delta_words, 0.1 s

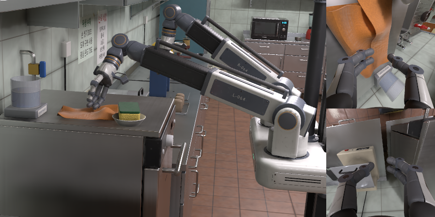R 14 379 2085, -12 99 2, -20 0 -98, 28, tips 0 -23 146, 12 22 147, -12 22 147. L -224 418 1656, -34 72 -61, -8 -67 -74, 30, tips 0 24 145, 12 -23 146, -12 -23 146. Camera 1632, 1 25 97, 100 -4 0

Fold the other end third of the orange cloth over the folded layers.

R right 0 open 1t500499500i500500500m500500500 L up 1 close 1t500499500i500499500m500501500
